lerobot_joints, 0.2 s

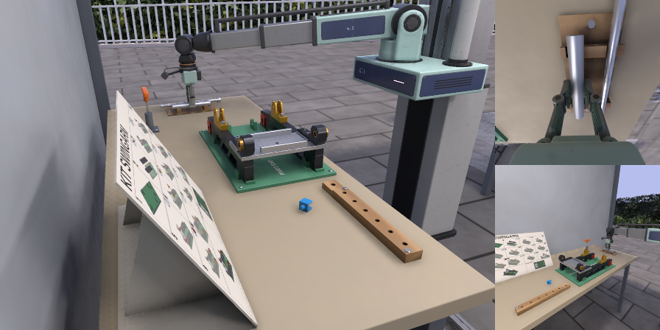R joints 24 85 165 165 0 -85 -24, 766 -323 837, -1 0 -100, -1 -100 0, 20. Torso joints 642. Base. Camera 1015 1127 1237, -28 -86 -43, -95 33 -3
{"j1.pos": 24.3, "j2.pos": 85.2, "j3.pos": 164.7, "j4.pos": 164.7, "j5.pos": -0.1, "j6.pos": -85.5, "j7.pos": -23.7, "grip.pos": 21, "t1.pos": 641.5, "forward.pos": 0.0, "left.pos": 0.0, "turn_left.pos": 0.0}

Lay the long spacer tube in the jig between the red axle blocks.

{"j1.pos": 24.0, "j2.pos": 86.5, "j3.pos": 162.8, "j4.pos": 162.8, "j5.pos": -0.2, "j6.pos": -86.8, "j7.pos": -23.4, "grip.pos": 1, "t1.pos": 641.6, "forward.pos": 0.0, "left.pos": 0.0, "turn_left.pos": 0.0}
